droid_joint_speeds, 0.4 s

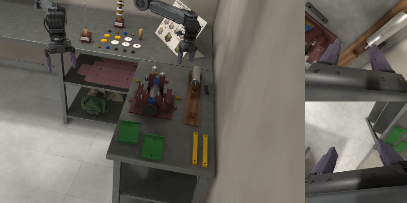R joints -29 -4 9 132 19 -93 -17, 283 -322 312, 17 -4 -98, 21 98 0, 94. L joints 0 3 28 87 -64 -86 23, 377 371 190, 0 0 -100, 21 98 0, 67. Torso joints 718. Base. Camera 1395 -779 1084, -57 53 -62, 61 78 10

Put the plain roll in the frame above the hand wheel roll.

[0.00, 0.00, 0.00, 0.00, 0.00, 0.00, 0.00, 0.00, 0.13, 0.78, -0.51, -0.79, 0.17, 0.87, -0.91, 0.28, 0.000, 0.000, 0.000, 0.000]
